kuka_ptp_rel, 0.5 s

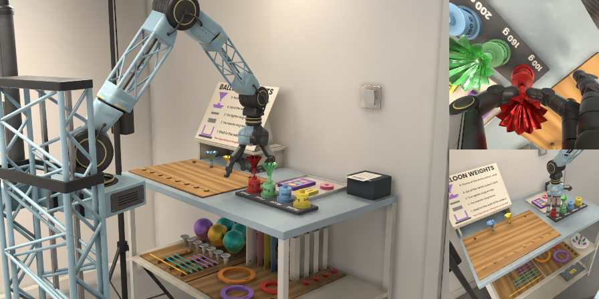R joints 39 29 22 109 -15 45 -125, 637 -220 92, 0 0 -100, -46 89 0, 9, tips 0 -20 157, 30 95 176, 0 12 159, -30 95 176. Torso joints 451. Camera -1036 -1296 584, 79 57 -20, 58 -81 -1

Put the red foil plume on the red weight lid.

PTP_REL {A1 -0.12, A2 0.59, A3 -0.23, A4 0.19, A5 -0.35, A6 -0.74, A7 0.21}
GRIP(0.0)
